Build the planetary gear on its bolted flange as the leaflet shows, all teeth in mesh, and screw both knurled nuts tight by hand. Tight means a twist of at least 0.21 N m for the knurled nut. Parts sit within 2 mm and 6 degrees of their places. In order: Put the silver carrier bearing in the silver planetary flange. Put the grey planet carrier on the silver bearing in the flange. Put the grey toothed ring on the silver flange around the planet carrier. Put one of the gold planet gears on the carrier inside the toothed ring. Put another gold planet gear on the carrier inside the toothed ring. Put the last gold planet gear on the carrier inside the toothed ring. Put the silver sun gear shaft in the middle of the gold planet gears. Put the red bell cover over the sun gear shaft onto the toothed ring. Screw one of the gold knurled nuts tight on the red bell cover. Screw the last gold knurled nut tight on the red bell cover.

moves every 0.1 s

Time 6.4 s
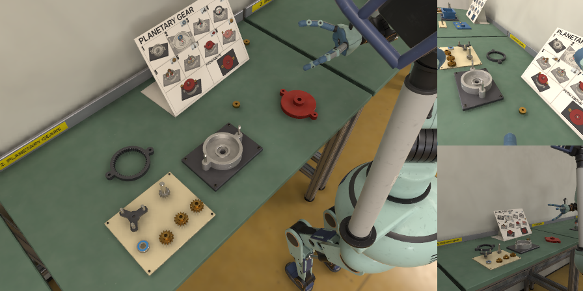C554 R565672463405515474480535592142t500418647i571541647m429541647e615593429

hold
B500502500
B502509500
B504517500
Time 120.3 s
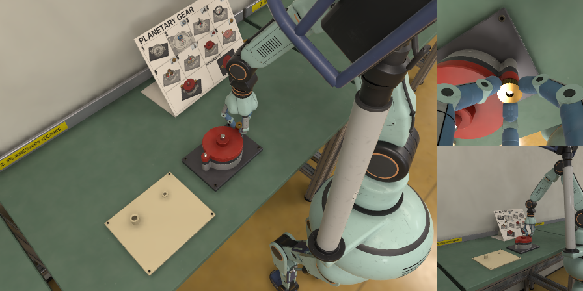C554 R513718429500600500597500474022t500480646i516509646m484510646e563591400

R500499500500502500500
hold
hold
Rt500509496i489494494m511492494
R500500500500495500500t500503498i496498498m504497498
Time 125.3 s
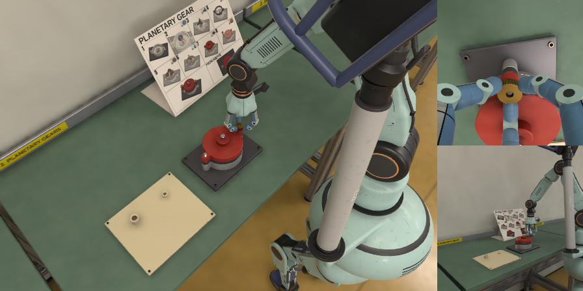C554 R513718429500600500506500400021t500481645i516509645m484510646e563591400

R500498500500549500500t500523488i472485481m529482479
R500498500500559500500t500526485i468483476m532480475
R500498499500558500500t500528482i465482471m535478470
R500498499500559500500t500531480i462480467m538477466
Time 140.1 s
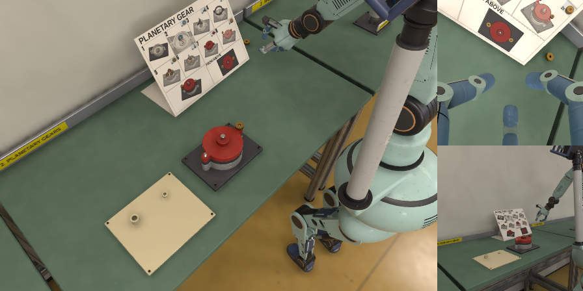C554 R537696502455576547561487578040t500472647i525513646m476514646e606584429

R492494539513472475500
R492493543513470475500
R493492544512469475500
R492492542511467475500
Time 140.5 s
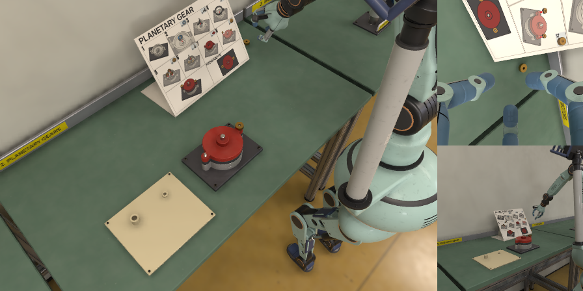C554 R534693520465583544511457590040t500472647i525513646m476514646e600588437

R492493543511465475500
R492495543510463476500
R492498541508462476500
R492502541507461476500
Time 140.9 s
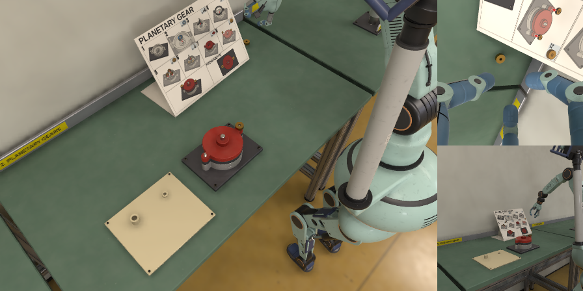C554 R530692538473589537447454571039t500472647i525513646m476514646e593595449

R492507540506461477500
R493514538504460479500
R493520535502460480500
R494528529501459481500
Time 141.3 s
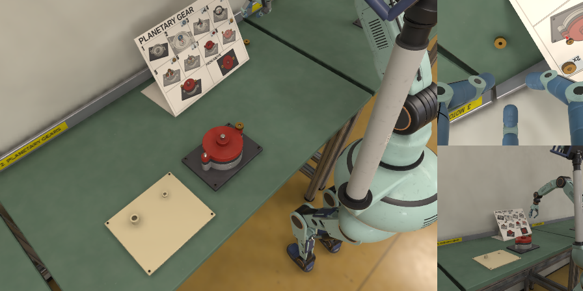C554 R527699553482594528406476523039t500472647i525513646m476514646e584610465

R494534524499458483500
R496539518497458484500
R497542513496459486500
R497542509495460488500
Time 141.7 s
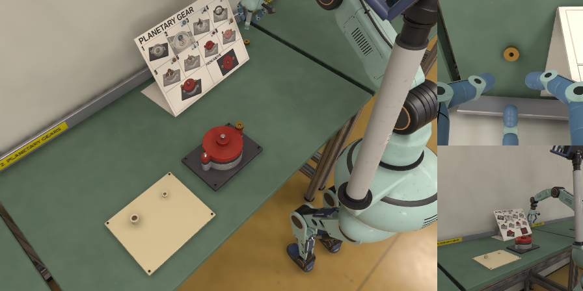C554 R526716560492599514407497464039t500472647i525513646m476514646e577631478

R498540506495461490500
R499535503495467493500
R499527501496475495500
R500515500498486498500
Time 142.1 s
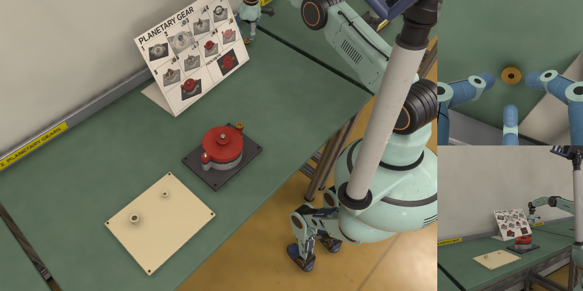C554 R526730560498600504431502427039t500472647i525513646m476514646e573652485

hold
R500500500
R500500500500500500500
hold
R500501500
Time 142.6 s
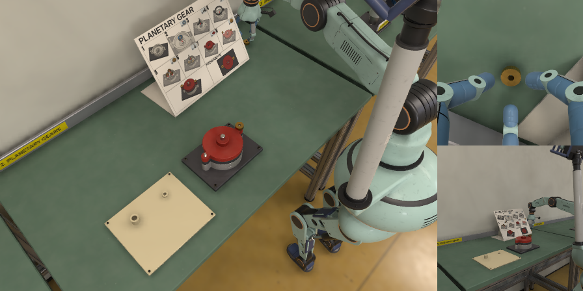C554 R526730561497600504433501426039t500472647i525513646m476514646e573653485

R500511500
R500522500
R499522500
R499514500
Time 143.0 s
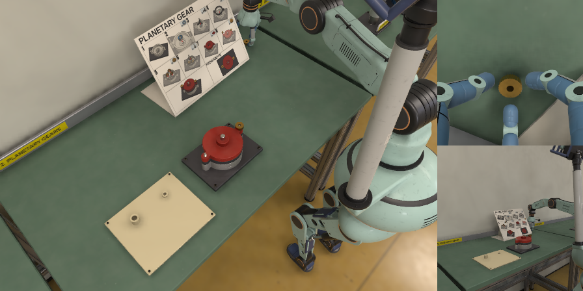C554 R526737560497600504433501426039t500472647i525513646m476514646e572657486

R500507500
hold
hold
hold
Rt500505500i496499500m503497500
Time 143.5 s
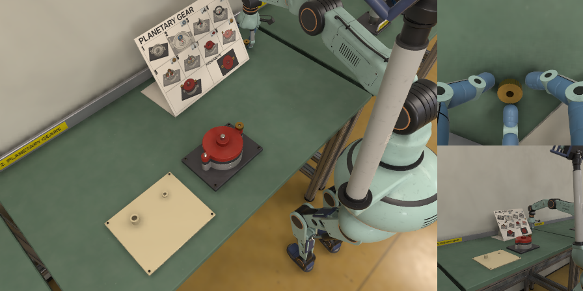C554 R526739560497600504433501426039t500473647i524513646m476514646e572658486

hold
Rt500505500i496498501m503498501
Rt500505500i497498500m504498500
Rt500505500i496497500m504498500
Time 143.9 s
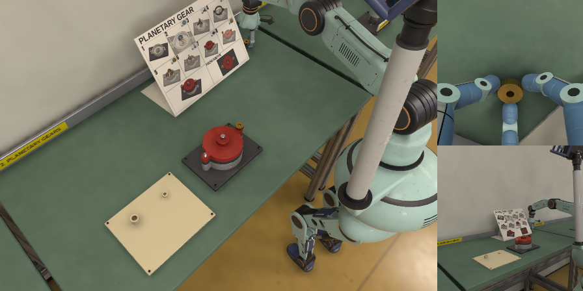C554 R526739561497600504433501426028t500480647i520512647m481511647e572658486

Rt500505500i495497500m505497500
Rt500501500m502499500
Rt500505497i494497497m506497497
Rt500511495i487493493m513493493
Rt500516492i481489489m519489489
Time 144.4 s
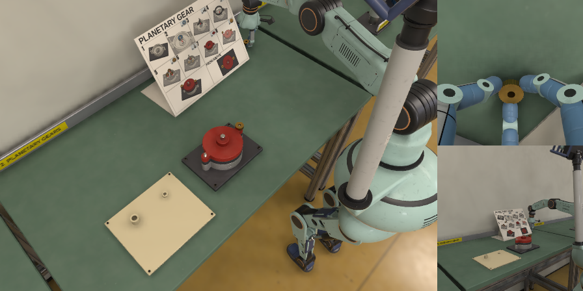C554 R526739560497600504433501426023t500482646i517510647m483510646e572658486

hold
hold
R501493500
R502486499
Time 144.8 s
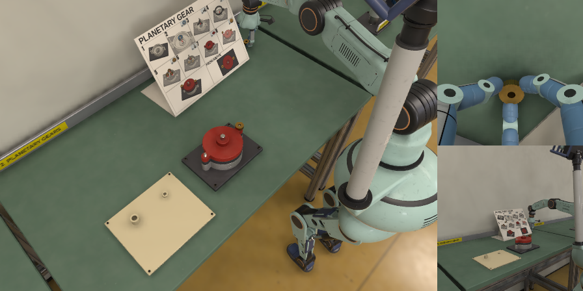C554 R526738561497600504433501426022t500482646i517510646m483510646e572657486

R506478497
R512473494500499499500
R519468484500495499500
R523467473500491500500
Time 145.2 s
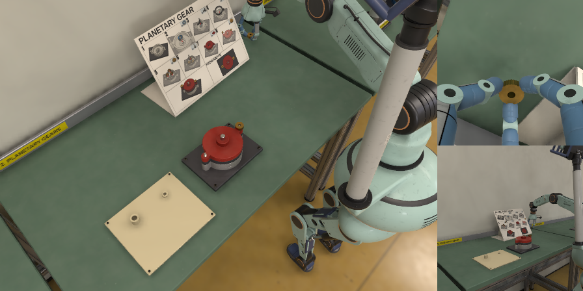C554 R531727557498600505435502424022t500483646i517510646m483510646e576641482

R521470462500488500500
R516475455499485499500
R507480451499483499500
R500483450499482499500
